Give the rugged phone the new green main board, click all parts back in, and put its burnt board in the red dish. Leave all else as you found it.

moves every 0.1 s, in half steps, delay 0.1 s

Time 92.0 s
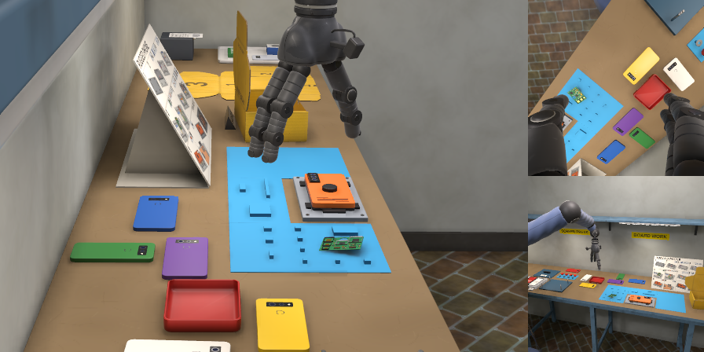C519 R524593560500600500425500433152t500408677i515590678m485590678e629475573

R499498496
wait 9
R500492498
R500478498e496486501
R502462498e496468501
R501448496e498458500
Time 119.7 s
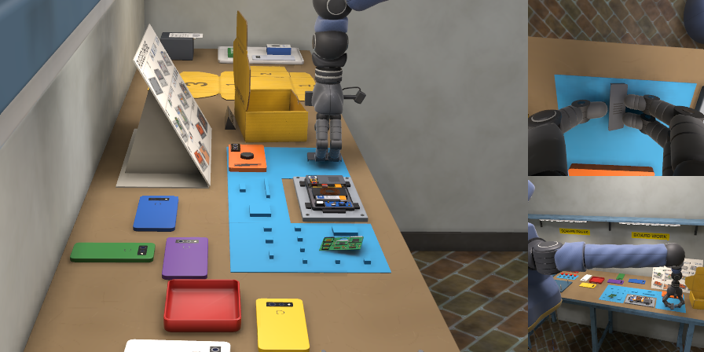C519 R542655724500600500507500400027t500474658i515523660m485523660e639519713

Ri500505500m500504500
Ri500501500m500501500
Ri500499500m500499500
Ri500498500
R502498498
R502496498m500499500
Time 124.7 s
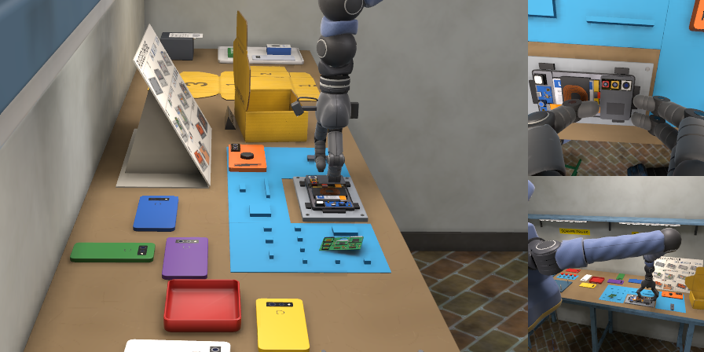C519 R541649676500600500494500600049t500463659i515535661m485535661e629506707

R502508498e505528505
R502500498
hold
hold
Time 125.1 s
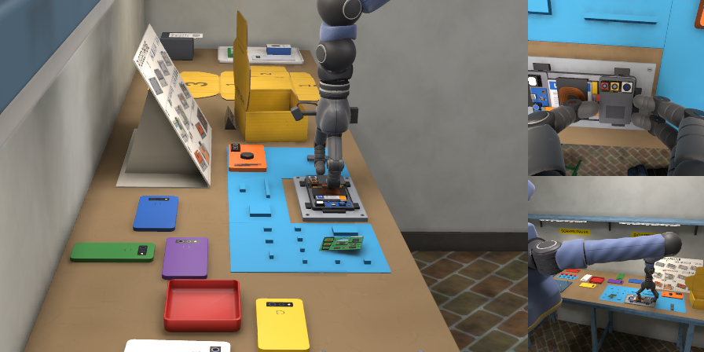C519 R542651676500600500494500600049t500464659i515535661m485535661e630509708

Rt500500501
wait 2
Rt500505499i500495499m500495499
hold
Rt500504499
Rt500500499i500499499m500499499
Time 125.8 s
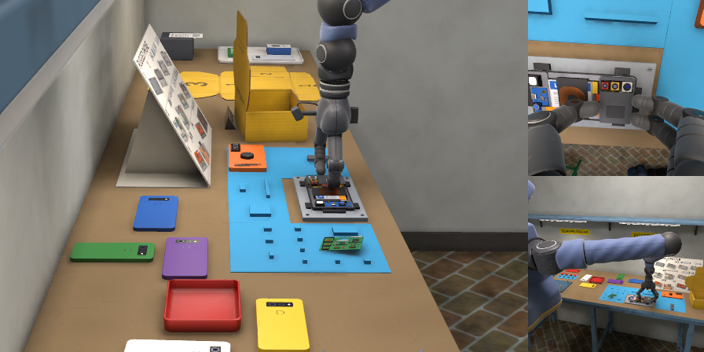C519 R541650676500600500494500600044t500466659i515532660m485532660e630509708

Rt500501499i500498499m500498499
Rt500503498i500496499m500496499
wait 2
R502494498
R502492498
R501490496t500503499i500497500m500497500
R501488496t500504499
R501484496
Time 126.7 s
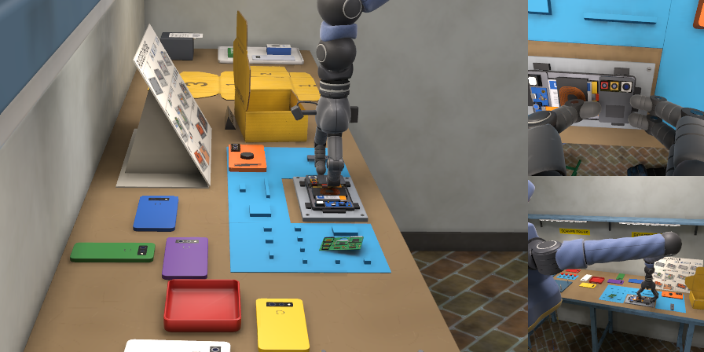C519 R542650676500600500494500600041t500467659i515530660m485530660e630508708

R502484498i500496499m500496499
R502488500
R502490500
R502490498
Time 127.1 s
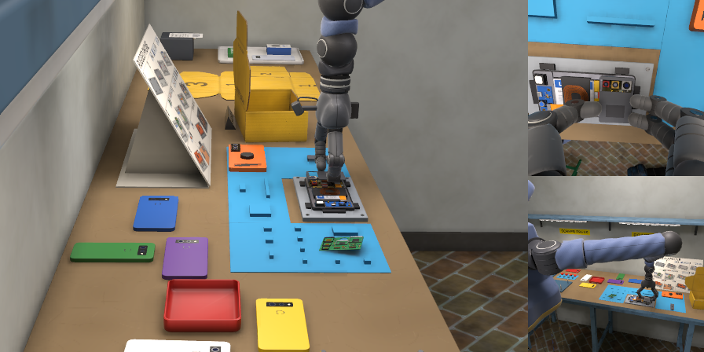C519 R542648676500600500494500600040t500467659i515530660m485530660e631507708

R502490498
hold
hold
hold
